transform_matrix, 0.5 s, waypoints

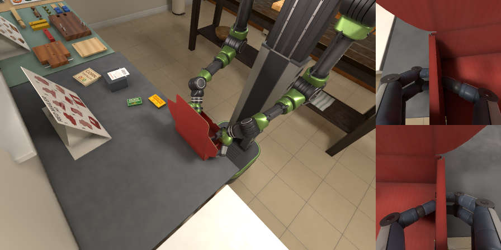R 505 -118 19, 64 -5 -76, 5 -99 10, 4, tips 0 -10 127, 12 12 131, -12 10 129. L 511 118 23, 68 3 -74, -16 -97 -19, 5, tips 0 11 126, 12 -13 130, -12 -9 128. Base. Camera 944 340 864, -44 -41 -80, -76 65 8
right matrix: 0.763 0.051 0.645 0.505 0.105 -0.993 -0.046 -0.118 0.638 0.102 -0.763 0.019; gripper: 0.004; thumb: 0.000 -0.010 0.127; index: 0.012 0.012 0.131; middle: -0.012 0.010 0.129
left matrix: 0.718 -0.163 0.677 0.511 -0.246 -0.969 0.028 0.118 0.651 -0.186 -0.736 0.023; gripper: 0.005; thumb: 0.000 0.011 0.126; index: 0.012 -0.013 0.130; middle: -0.012 -0.009 0.128
base: 0.000 0.000 0.000

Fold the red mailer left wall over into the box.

right matrix: 0.748 0.059 0.661 0.505 0.109 -0.993 -0.035 -0.119 0.655 0.098 -0.749 0.014; gripper: 0.000; thumb: 0.000 0.002 0.118; index: 0.012 0.003 0.127; middle: -0.012 0.002 0.125
left matrix: 0.685 -0.238 0.689 0.509 -0.361 -0.932 0.037 0.118 0.633 -0.274 -0.724 0.009; gripper: 0.000; thumb: 0.000 0.000 0.119; index: 0.012 0.000 0.124; middle: -0.012 0.000 0.124
